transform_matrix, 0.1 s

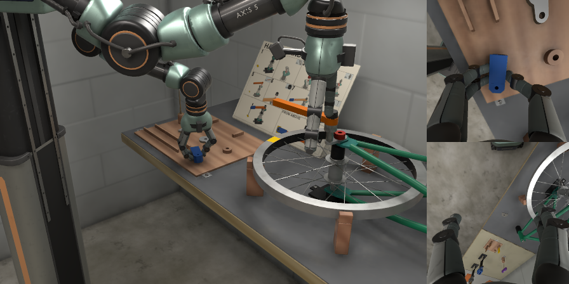R 619 -137 1159, 0 0 -100, 0 100 0, 126, tips 0 -75 146, 12 74 147, -12 74 147. L 238 293 837, -8 15 -99, 84 54 1, 21, tips 0 19 145, 12 -19 147, -12 -20 146. Base. Camera 681 -831 1461, -29 85 -44, 95 32 -2
right matrix: -1.000 0.001 -0.002 0.619 0.001 1.000 -0.001 -0.137 0.002 -0.001 -1.000 1.159; gripper: 0.126; thumb: 0.000 -0.075 0.146; index: 0.012 0.074 0.147; middle: -0.012 0.074 0.147
left matrix: -0.536 0.841 -0.082 0.238 0.827 0.542 0.151 0.293 0.171 0.013 -0.985 0.837; gripper: 0.021; thumb: 0.000 0.019 0.145; index: 0.012 -0.019 0.147; middle: -0.012 -0.020 0.146
base: 0.000 0.000 0.000

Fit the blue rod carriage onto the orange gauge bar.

left matrix: -0.714 0.700 0.022 0.250 0.695 0.703 0.150 0.295 0.089 0.122 -0.988 0.858; gripper: 0.007; thumb: 0.000 0.003 0.138; index: 0.012 -0.007 0.142; middle: -0.012 -0.007 0.142
